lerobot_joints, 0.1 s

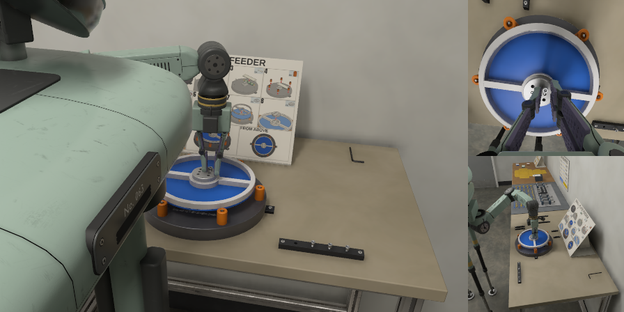R joints -46 112 75 112 64 95 -79, 631 -114 103, 0 0 -100, 14 -99 0, 16. Torso joints 603. Base. Camera -261 -306 589, 88 14 -45, 17 -98 4
{"j1.pos": -45.6, "j2.pos": 111.6, "j3.pos": 74.8, "j4.pos": 112.2, "j5.pos": 64.5, "j6.pos": 95.0, "j7.pos": -78.7, "grip.pos": 13, "t1.pos": 602.6, "forward.pos": 0.0, "left.pos": 0.0, "turn_left.pos": 0.0}

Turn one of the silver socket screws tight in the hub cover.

{"j1.pos": -45.1, "j2.pos": 111.9, "j3.pos": 75.1, "j4.pos": 111.9, "j5.pos": 64.3, "j6.pos": 94.8, "j7.pos": -107.0, "grip.pos": 13, "t1.pos": 602.4, "forward.pos": 0.1, "left.pos": 0.0, "turn_left.pos": 0.0}
